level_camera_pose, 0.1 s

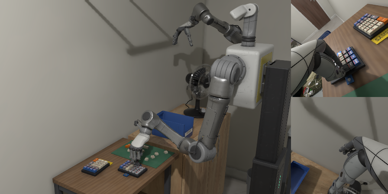R 237 265 1993, 0 100 0, -80 0 60, 104, tips 9 -10 133, 25 112 135, 7 113 135, -11 113 131. L -44 803 1451, 0 100 -1, 54 1 84, 2, tips 16 -38 135, 17 -66 136, 7 -47 74, -11 -44 65. Base. Camera 1647, 0 30 95, 100 -1 0
R559566748500600500420500560104t500500500i500500500m500500500r500500500 L489701613500600499554501584002t500500500i500500500m500500500r500500500 B500500500

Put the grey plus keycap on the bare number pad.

L489701613500600500554500584000t500498500i500501500r500500501
